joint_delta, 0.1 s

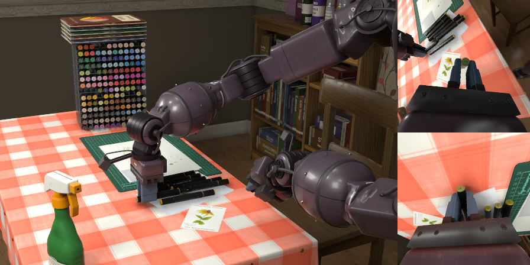R joints 38 55 -33 77 -118 81 -162, 620 -442 26, 0 0 -100, -1 -100 0, 15. L joints 68 14 -84 94 49 -27 145, 423 -252 92, -2 -82 -57, -71 41 -57, 14. Torso joints 219. Camera 1038 695 622, -41 -85 -34, -90 44 1

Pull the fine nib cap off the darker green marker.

R500494496489497493497513 L554497459475669521472486
